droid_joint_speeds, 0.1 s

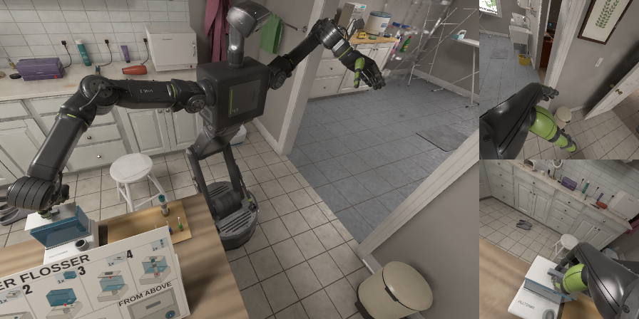R joints -11 110 -30 59 -78 96 -22, 157 -761 187, -5 -24 -97, -98 19 0, 1, tips 15 35 124, 16 58 126, 7 45 64, -10 43 57, -22 41 52. L joints -3 123 41 127 80 -80 145, 441 297 478, 73 -28 -62, -33 -94 3, 96, tips 15 12 123, 21 -106 124, 4 -106 125, -13 -107 122, -28 -104 102. Torso joints 462. Base. Camera 753 -555 781, -55 48 -69, 59 80 8

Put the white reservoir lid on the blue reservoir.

[-0.56, -0.09, 0.55, -0.41, 0.01, 0.26, -0.24, 1.00, 0.000, 0.000, 0.000, 0.000, 0.000, 0.000, 0.000, 0.000, 0.000, 0.000, 0.000, 0.000, 0.000, 0.000, 0.000, 0.01, -0.01, 0.00, 0.00, 0.00, 0.00, 0.00, 0.00, 0.000, 0.000, 0.000, 0.000, 0.000, 0.000, 0.000, 0.000, 0.000, 0.000, 0.000, 0.000, 0.000, 0.000, 0.000, 0.000, 0.000, 0.000, 0.00]
